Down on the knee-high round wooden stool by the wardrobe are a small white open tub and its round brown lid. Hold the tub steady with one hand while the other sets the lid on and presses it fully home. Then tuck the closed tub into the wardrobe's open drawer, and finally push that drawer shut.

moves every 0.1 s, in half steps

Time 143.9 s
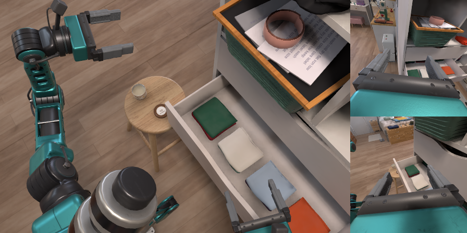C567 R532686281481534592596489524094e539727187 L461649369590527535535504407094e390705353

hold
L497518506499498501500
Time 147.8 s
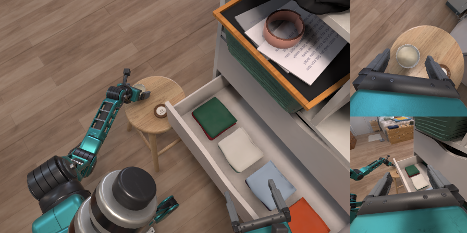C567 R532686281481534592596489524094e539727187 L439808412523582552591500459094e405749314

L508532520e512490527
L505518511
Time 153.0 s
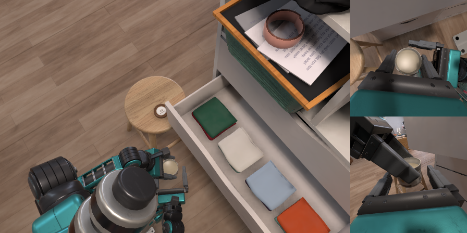C567 R477786317493509599600500507094e500753196 L480782315557582504507500400063e385749280

R500502520
hold
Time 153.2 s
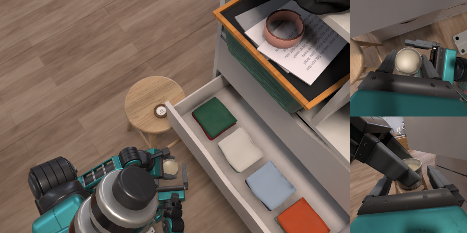C567 R477786319493509599600500507094e500753199 L480782315557582504507500400063e385749280

hold
R500500500500500500460
R500500500500500500460
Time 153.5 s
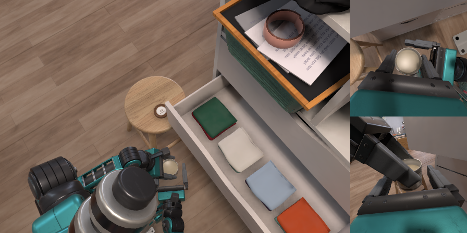C567 R477786319493509599600500507094e500753199 L480782315557582504507500400063e385749280

R500500500500500500460
R500500500500500500460
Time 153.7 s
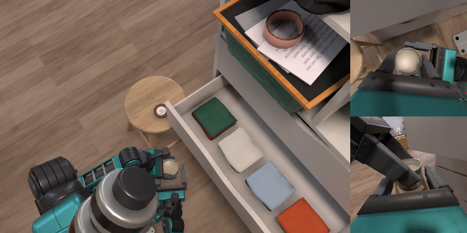C567 R477786319493509599600500507077e500753199 L480782315557582504507500400063e385749280

R500500500500500500460
R500500500500500500460
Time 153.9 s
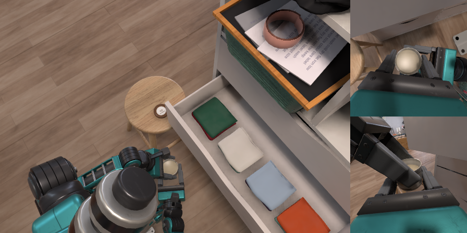C567 R477786319493509599600500507062e500753199 L480782315557582504507500400063e385749280

R500500500500500500490
R500500500500500500490
R500500500500500500490
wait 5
L500500500500500500519
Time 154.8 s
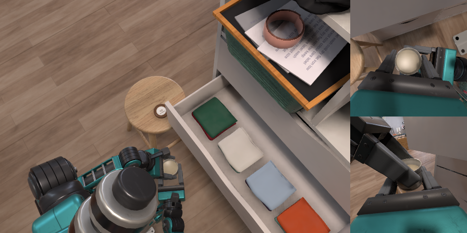C567 R477786319493509599600500507062e500753199 L480782315557582504507500400063e385749280

hold
hold
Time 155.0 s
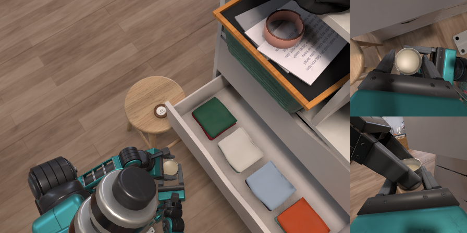C567 R477786319493509599600500507062e500753199 L480782315557582504507500400074e385749280

hold
hold
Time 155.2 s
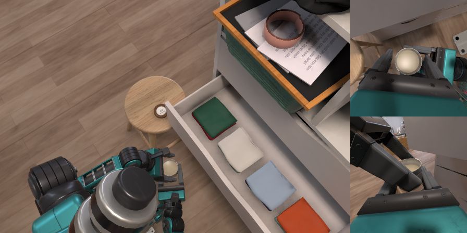C567 R477786319493509599600500507062e500753199 L480782315557582504507500400082e385749280

hold
L496486499
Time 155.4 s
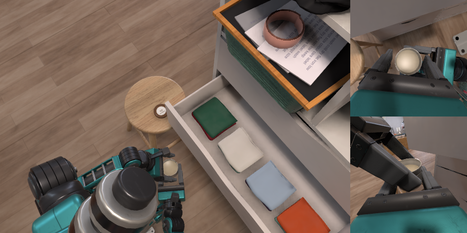C567 R477786319493509599600500507062e500753199 L480782315557582504507500400082e385749280

L487458498
L479442504500498500500
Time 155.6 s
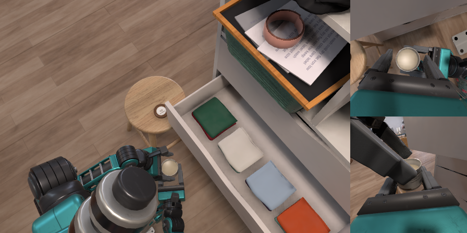C567 R477786319493509599600500507062e500753199 L478776315557582504507500400082e384749280

L473440512500492500500
L467460526499484501505e493496493
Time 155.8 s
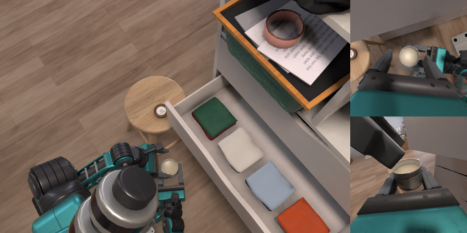C567 R477786319493509599600500507062e500753199 L475770317557582507512500401082e382748281

L464488543499476501500e495496483
L464508555500470503508
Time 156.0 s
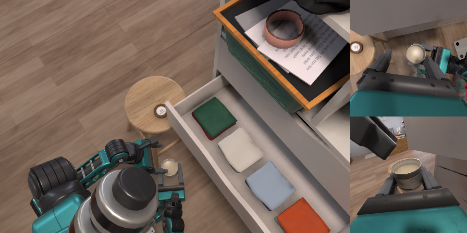C567 R477786319493509599600500507062e500753199 L471769323555583512522500402089e382748279

L462516559500466503500
L461516560500466503503
